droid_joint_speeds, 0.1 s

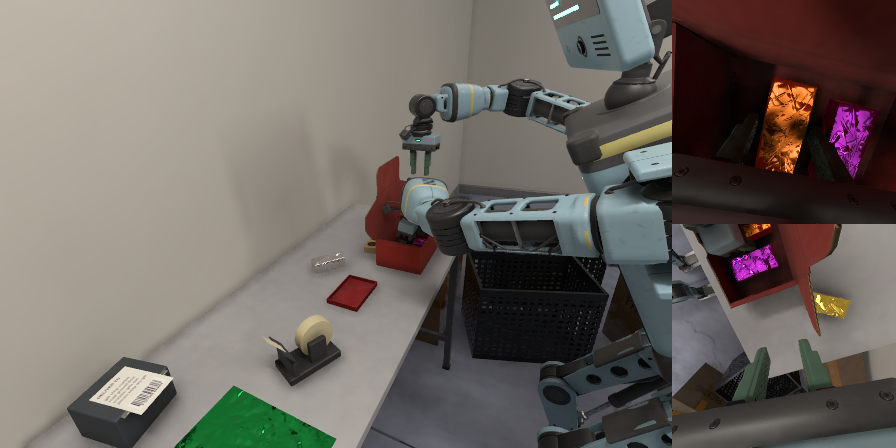R joints 138 45 -108 83 105 -88 -48, 576 -309 233, 0 1 -100, 99 -11 0, 34. L joints 98 -13 -84 52 60 -82 64, 557 -119 28, 17 0 -99, -2 -100 0, 58. Torso joints 393. Base. Camera 247 804 565, 47 -78 -41, -87 -49 -7

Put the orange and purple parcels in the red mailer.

[-0.19, -0.43, 0.07, -0.80, 0.02, -0.05, -0.43, 0.69, 0.00, -0.02, -0.01, -0.01, 0.00, 0.00, 0.01, 0.47, 0.002, 0.000, 0.000, 0.00]
